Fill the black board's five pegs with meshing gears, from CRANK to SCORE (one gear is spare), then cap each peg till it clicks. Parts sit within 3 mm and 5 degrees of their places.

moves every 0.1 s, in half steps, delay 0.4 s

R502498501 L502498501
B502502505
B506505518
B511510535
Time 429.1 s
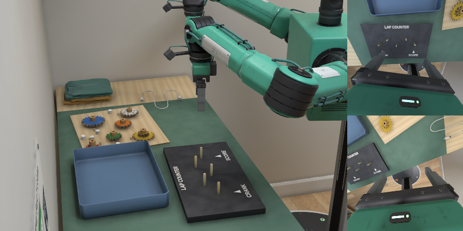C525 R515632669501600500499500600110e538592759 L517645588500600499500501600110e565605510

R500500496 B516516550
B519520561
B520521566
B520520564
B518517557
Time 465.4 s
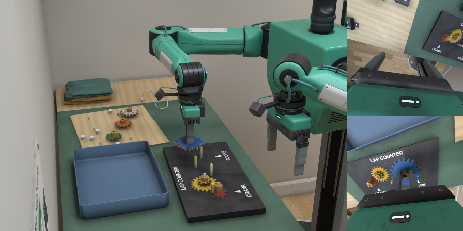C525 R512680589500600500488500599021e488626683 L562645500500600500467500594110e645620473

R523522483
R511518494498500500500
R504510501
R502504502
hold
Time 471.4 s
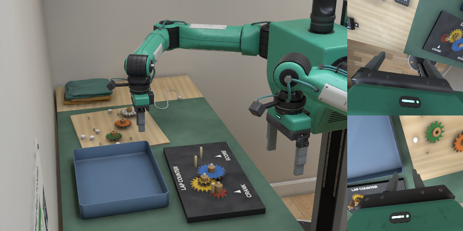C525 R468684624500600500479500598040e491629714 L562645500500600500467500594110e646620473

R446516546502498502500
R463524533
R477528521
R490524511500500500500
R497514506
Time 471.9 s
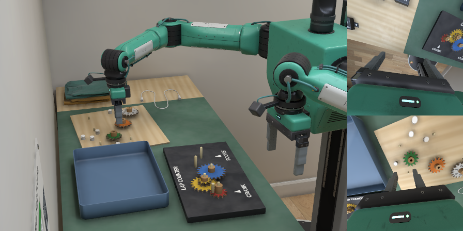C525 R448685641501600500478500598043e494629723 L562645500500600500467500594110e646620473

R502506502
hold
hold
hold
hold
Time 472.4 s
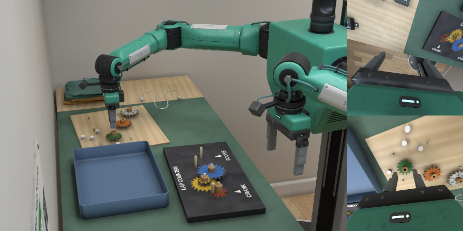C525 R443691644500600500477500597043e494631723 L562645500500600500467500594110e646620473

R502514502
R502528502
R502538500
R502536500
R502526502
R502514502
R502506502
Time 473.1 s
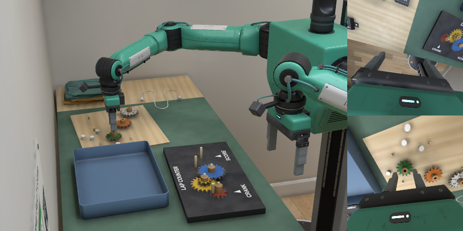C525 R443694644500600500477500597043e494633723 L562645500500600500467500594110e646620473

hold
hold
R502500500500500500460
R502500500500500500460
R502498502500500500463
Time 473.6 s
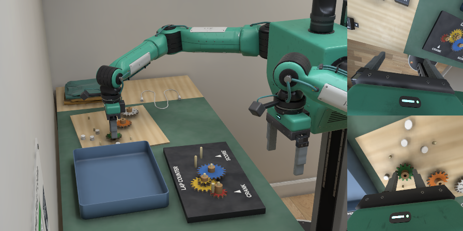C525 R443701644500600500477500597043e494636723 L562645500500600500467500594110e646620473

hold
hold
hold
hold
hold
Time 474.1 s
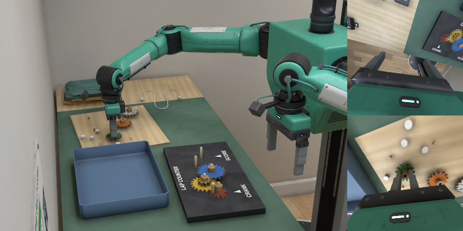C525 R443701644500600500477500597021e494636723 L562645500500600500467500594110e646620473

R502490500
R502474500
R504450501
R507428497
R525426484500498500500
R552442461500496500500
R573462444500494500500
R582478438500494500500
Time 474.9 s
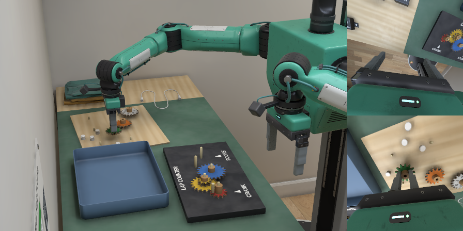C525 R444694644500600500477500597021e494633723 L562645500500600500467500594110e646620473

R585490436498496500500
R587494436498496500500
R589494437498494500500
R587494436500494500500
R587494436500494498500
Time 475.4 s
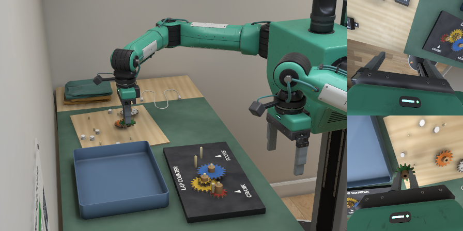C525 R460682631500600500473499596021e493628720 L562645500500600500467500594110e646620473

R587492434500494498500
R587492434498496500500
R587492436498494500500
R584494438
R580494441498496500500
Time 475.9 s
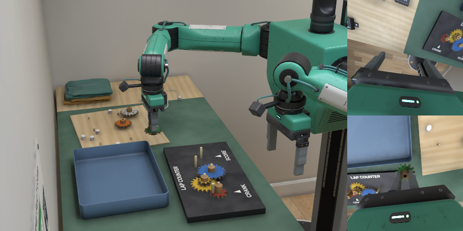C525 R483681614500600500468500595021e490628709 L562645500500600500467500594110e646620473

R571498448498496500500
R561506457500496500500
R550514467500496498500
R536520477
R520520487498498500500
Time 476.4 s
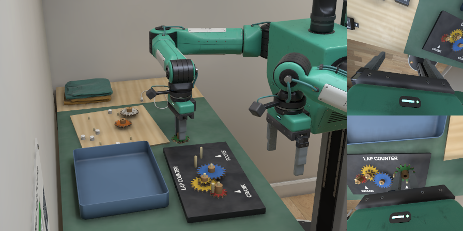C525 R505680596500600500465500593021e488628691 L562645500500600500467500594110e646620473

R509516495
R504510501
hold
hold
hold
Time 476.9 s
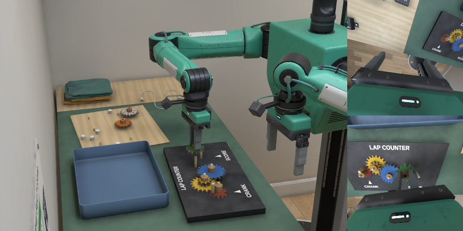C525 R515684589500600500462500592021e488630680 L562645500500600500467500594110e645620473

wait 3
R502500502
R502504502500502500500
R502508502
R500508502
R500508502
R502508502
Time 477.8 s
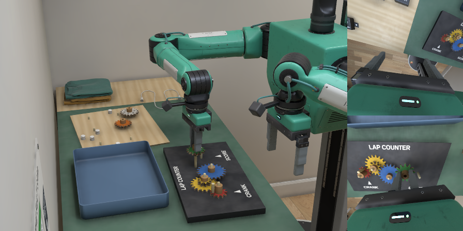C525 R515685589500600500462500593021e488631679 L562645500500600500467500594110e645620473

R502508502
R502510502
R502510502
R502510502
R502508502
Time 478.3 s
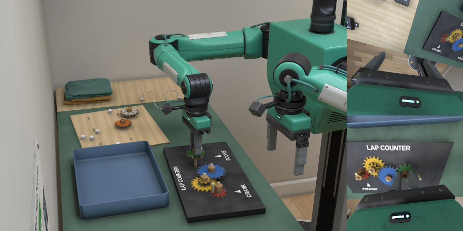C525 R515688589500600500463500593021e489633679 L562645500500600500467500594110e645620473

R502508502
R502510502
R502510502
R502510502
R502508502
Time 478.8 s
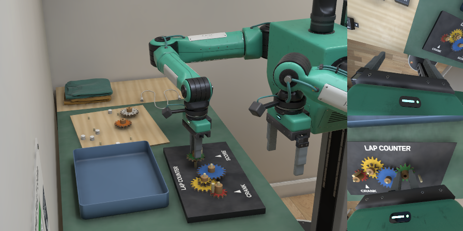C525 R515691589500600500463500593021e489634679 L562645500500600500467500594110e645620473

R502508502
R502510502
R502510502
R502510502
R502508502
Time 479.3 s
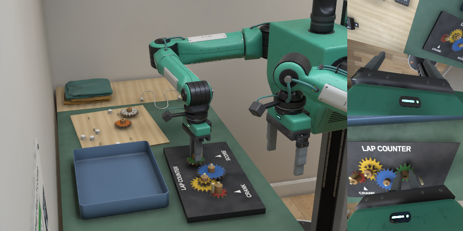C525 R515694589500600500463500593021e489636679 L562645500500600500467500594110e645620473

R502506502
hold
hold
hold
R502500502500500500513
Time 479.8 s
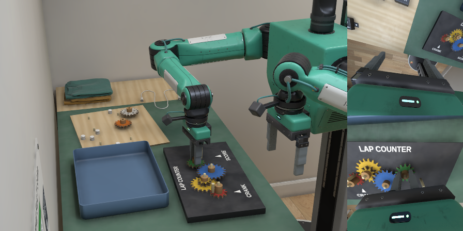C525 R515697589500600500463500593021e489638679 L562645500500600500467500594110e645620473

hold
hold
hold
hold
hold
R500480502
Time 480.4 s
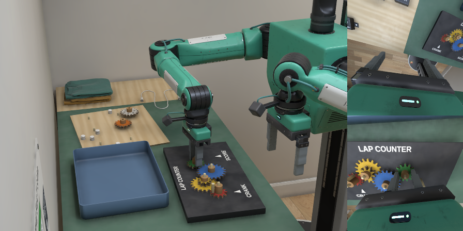C525 R515697589500600500463500593034e489638679 L562645500500600500467500594110e645620473

R499462504
R496442512
R488434526500502500500
R470450554500504500500
R455476580500506500500
R449492593500508500500
R447496595500508500503
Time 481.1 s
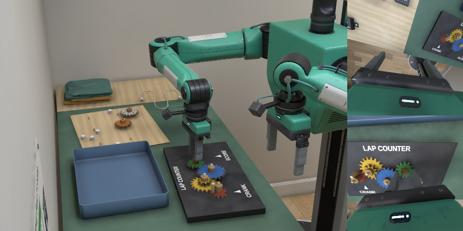C525 R515690590500600500463500593034e489634680 L562645500500600500467500594110e645620473

R447498593500508500500
R447500593502508500500
R449500593502508500500
R449500593500508500500
R447498593500508500500e530494583
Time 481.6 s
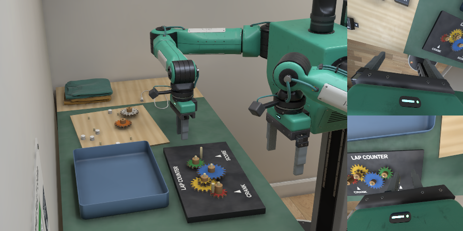C525 R503683609500600499468501595037e489631702 L562645500500600500467500594110e645620473

R447498593502508500503e532490580
R447498593502508500500
R447498593500508502500
R447500595500508502500
R447498593502508500500
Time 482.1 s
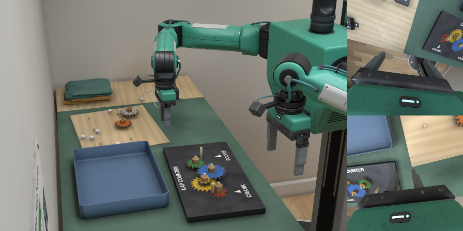C525 R489684634500600499475501597037e496631728 L562645500500600500467500594110e646620473

R447498593502508500500
R450500591500506500500e536494546
R449500593500508500500
R450498591502508500503
R453502586502508500500
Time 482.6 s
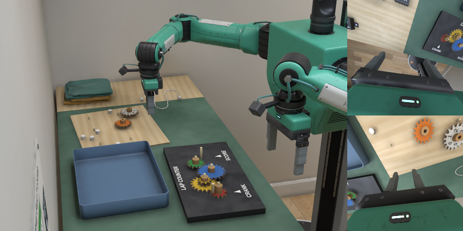C525 R474683659500600500482500598040e506630747 L562645501500600500467500594110e645620473

R456504578500506500500
R461510569500506500500
R469518556
R480524537502504502500
R488526523
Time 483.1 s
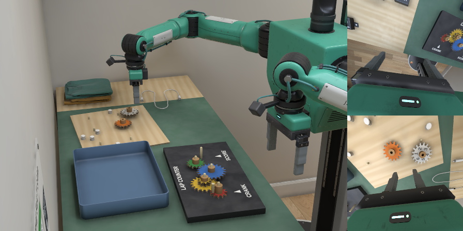C525 R460684683500600500489500599043e516630759 L562645501500600500467500594110e646619473

R494520513
R499514506
hold
hold
R502498500
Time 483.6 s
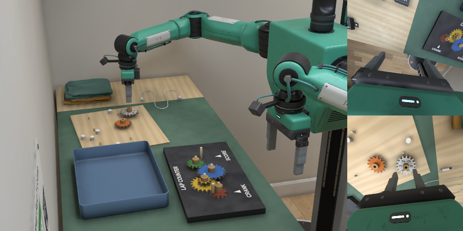C525 R453689696500600500493500600043e519631762 L562645501500600500467500594110e646619473

hold
hold
R502514500
R502528498
R500536498
R500536500
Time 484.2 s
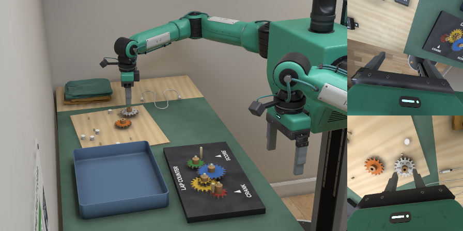C525 R452691696500600500493500600043e520632762 L562645501500600500467500594110e646619473

R502526500
R502516500
hold
hold
R502498500500500500460
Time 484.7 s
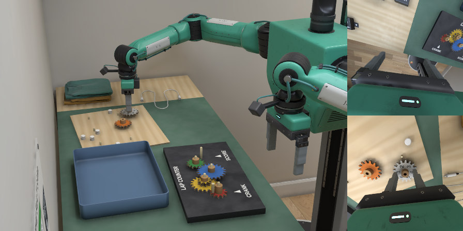C525 R452700696500600500493500600043e519634762 L562645501500600500467500594110e646619473

R502498500500500500460
R502498500500500500460
hold
hold
hold
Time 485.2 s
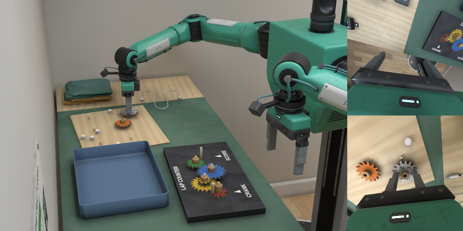C525 R452701696500600500493500600030e519635762 L562645501500600500467500594110e646619473

R502488500
R502472500
R502450498
R507430495
R520428477
R540442447
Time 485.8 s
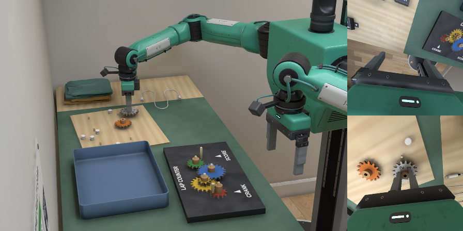C525 R452700696500600500493500600020e519634762 L562645501500600500467500594110e646619473

R556462426500500500500
R564482415
R564492413
R564496413
R566496413498502500500
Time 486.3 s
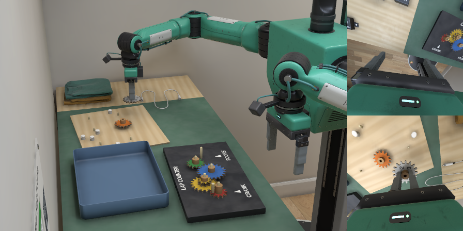C525 R458684688500600500493500600020e519631761 L562645501500600500467501594110e646619473

R566494413
R566494413
R566494413
R566496413
R564494413
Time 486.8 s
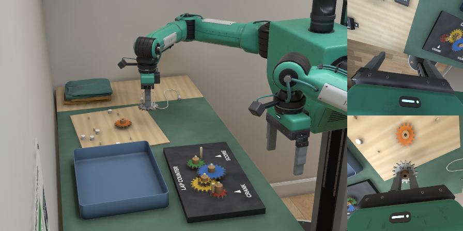C525 R477682662500600500494500600020e509632750 L562645500500600500467500594110e646619473

R564494413498500500500
R566494413
R566496413
R564494415
R563494417498502500500
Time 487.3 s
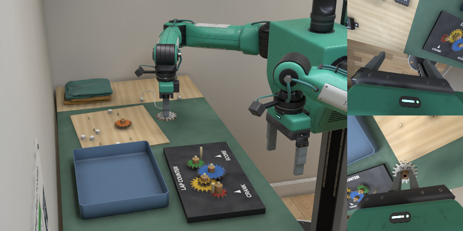C525 R492681641500600501494499600020e500633736 L562645500500600500467500594110e646619473

R561496420
R553500429
R546506440
R537514455
R527520468
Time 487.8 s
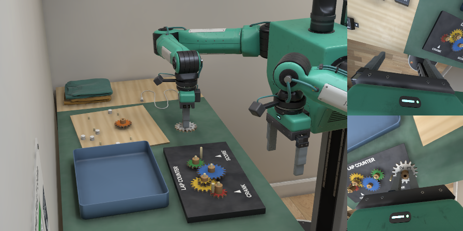C525 R509680617500600500495500600020e491635711 L562645500500600500467500594110e646619473

R517520482
R507516493
R502510498
hold
hold
